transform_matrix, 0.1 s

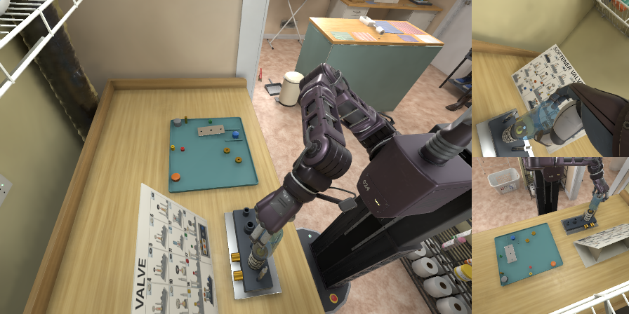R 513 118 264, 0 0 -100, 89 46 0, 48, tips 13 8 105, 20 68 105, 5 69 105, -9 36 47, -18 35 43. Base. Camera 656 282 723, -17 -63 -76, -98 16 9
matrix: -0.462 0.887 0.004 0.513 0.887 0.462 -0.001 0.118 -0.003 0.003 -1.000 0.264; gripper: 0.048; thumb: 0.013 0.008 0.105; index: 0.020 0.068 0.105; middle: 0.005 0.069 0.105; ring: -0.009 0.036 0.047; little: -0.018 0.035 0.043
base: 0.000 0.000 0.000

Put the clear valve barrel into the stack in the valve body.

matrix: -0.461 0.887 0.004 0.512 0.887 0.461 -0.002 0.118 -0.003 0.002 -1.000 0.251; gripper: 0.033; thumb: 0.014 0.023 0.103; index: 0.020 0.061 0.105; middle: 0.005 0.061 0.103
